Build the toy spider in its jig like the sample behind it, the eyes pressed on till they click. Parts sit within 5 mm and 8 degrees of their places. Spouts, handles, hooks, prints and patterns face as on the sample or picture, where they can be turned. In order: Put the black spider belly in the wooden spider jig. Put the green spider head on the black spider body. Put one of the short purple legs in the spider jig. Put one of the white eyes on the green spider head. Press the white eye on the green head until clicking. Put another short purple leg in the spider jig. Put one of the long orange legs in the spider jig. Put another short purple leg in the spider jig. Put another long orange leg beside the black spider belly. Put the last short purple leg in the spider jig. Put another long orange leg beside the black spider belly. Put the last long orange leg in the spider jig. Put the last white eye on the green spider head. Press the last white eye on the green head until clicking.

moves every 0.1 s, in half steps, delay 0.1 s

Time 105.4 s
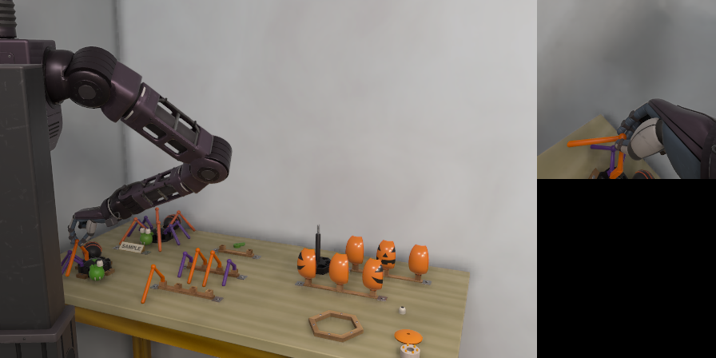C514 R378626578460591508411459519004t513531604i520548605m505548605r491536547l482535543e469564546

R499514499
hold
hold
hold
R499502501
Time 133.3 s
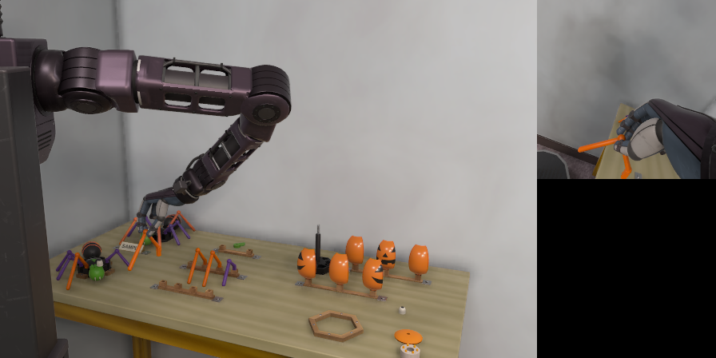C514 R432602537464592483419478555005t513529605i520547605m505546605r492536547l482535543e500524496

R436504563501534501500
R436498561503532503500
R430498567504534501500e459492610
R428500575503538497500e451508601
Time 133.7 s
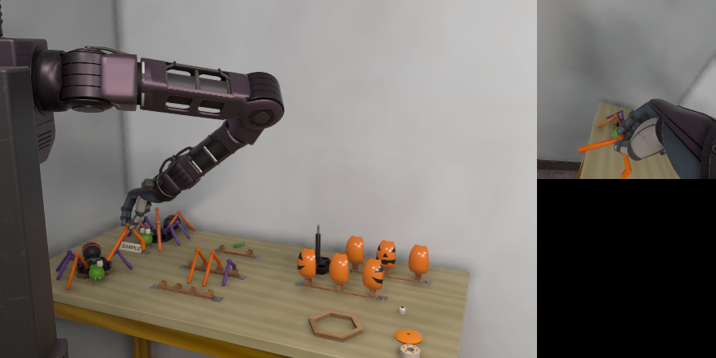C514 R418603550460591493435477573005t513529605i520547605m505546605r492536547l482535543e495526512

R425506575503542497500e446528588
R424506574503542497500e441544576
R423508576503542500500e429550574
R423508576501542499500e420546573
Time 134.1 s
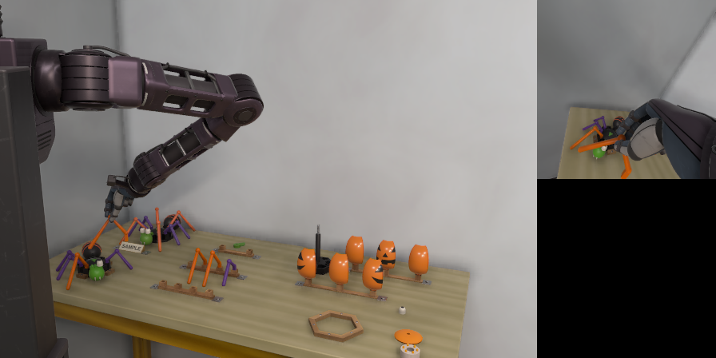C514 R403603566461592506458476587005t513529605i520547605m505546605r492536547l482535543e484530532

R421510577503542500500e410540572
R420514576503542500500
R420520576503542500500
R421526574501542499500
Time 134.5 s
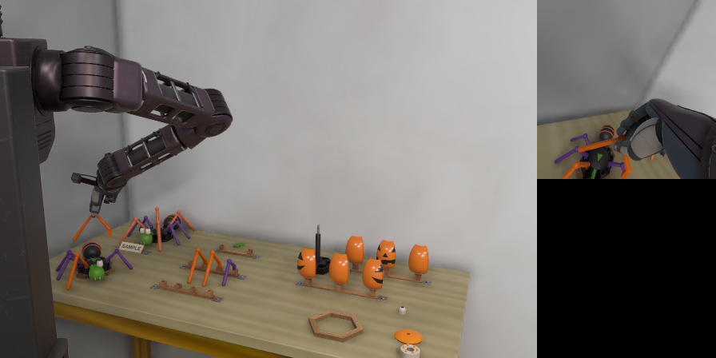C514 R388606583465592518485476596005t513529605i520547605m505546605r492536547l482535543e466539547

R426536571501542499500e383548533
R430548567501544499500e378552520
R442558553501542499500e383556503
R456562538501542499500e393558488
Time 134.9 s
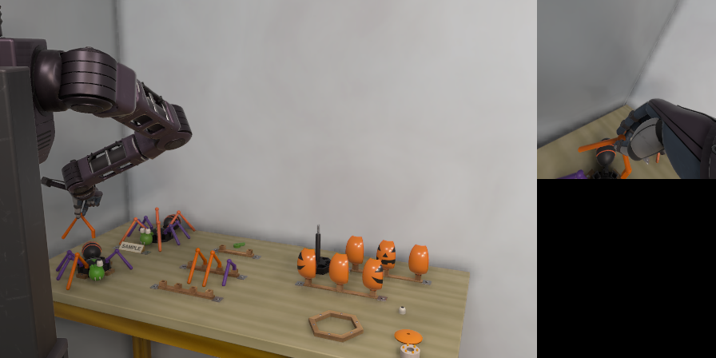C514 R373613598473592528513475596005t513529605i520547605m505546605r492536547l482535543e442548554

R472556523501542499500e407552479
R484548510501538499500e422544477
R493538502501532499500e440534477
R497530497501522499500e458524481
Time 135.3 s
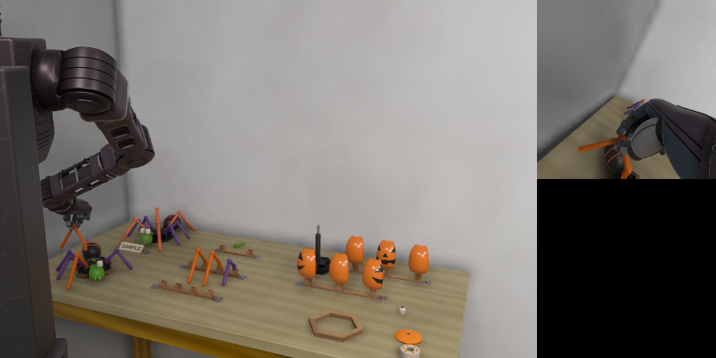C514 R367624605483592535539474588005t513529605i520547605m505546605r492536547l482535543e422558551

R500516497501512499500
hold
hold
hold
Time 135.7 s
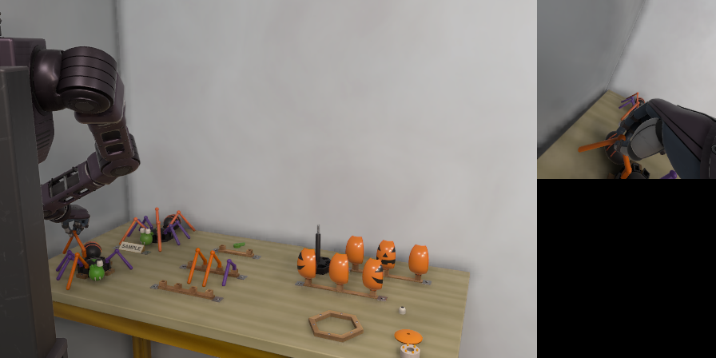C514 R366628605488592537548473583005t513529605i520547605m505546605r492536547l482535543e416561548

hold
hold
hold
R501500499
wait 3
R497502497
R496504499
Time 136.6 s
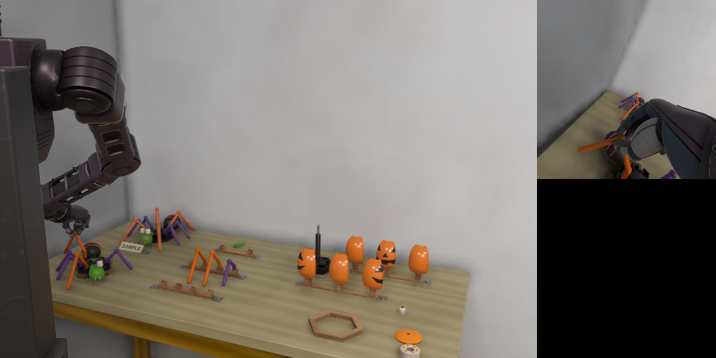C514 R367628605488592537548473584005t513529605i520547605m505546605r492536547l482535543e416561548

R497506500
R500506500
R500506497
R499506499
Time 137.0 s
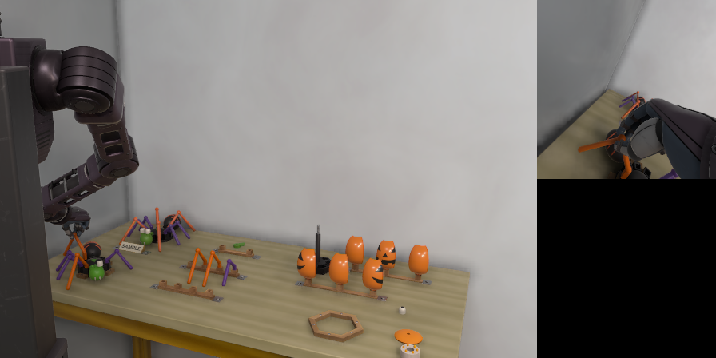C514 R367630605488592537548473584005t513529605i520547605m505546605r492536547l482535543e416562548

R499504499502500504500
R500504497503500505500
R503506497503500505500
R503508497503500505500
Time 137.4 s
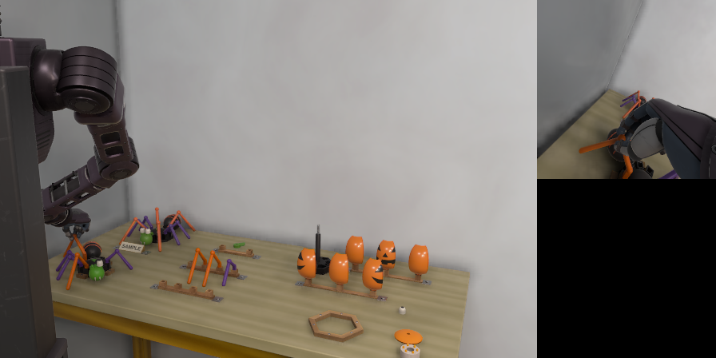C514 R366631605485591538548473583005t513529605i520547605m505546605r492536547l482535543e416563547

R501508496
R501508496
hold
hold
